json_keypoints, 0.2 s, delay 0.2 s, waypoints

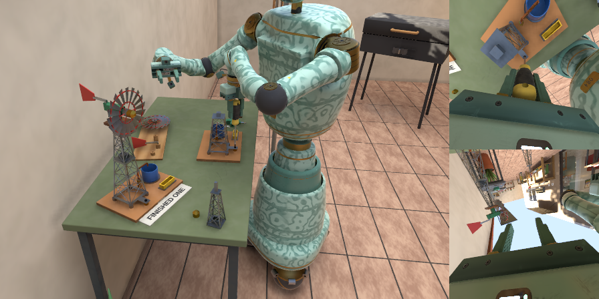R 538 -114 307, 25 97 -7, -97 25 0, 46. L 328 7 174, 0 1 -100, -100 -3 0, 33. Base. Camera 939 1034 729, -41 -75 -51, -88 48 0
{"right": {"points": [508.0, -229.8, 315.1, 569.9, -122.0, 307.0, 505.5, -105.6, 306.8]}, "left": {"points": [328.2, 5.3, 293.7, 302.2, 6.0, 173.7, 354.8, 7.4, 173.8]}, "base": [0.0, 0.0, 0.000]}

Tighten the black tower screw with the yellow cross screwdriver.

{"right": {"points": [505.9, -229.5, 316.2, 569.3, -122.7, 307.5, 505.2, -105.3, 307.5]}, "left": {"points": [329.5, 7.3, 299.7, 309.0, 2.0, 179.7, 349.9, 14.8, 179.8]}, "base": [0.3, -0.2, 0.001]}
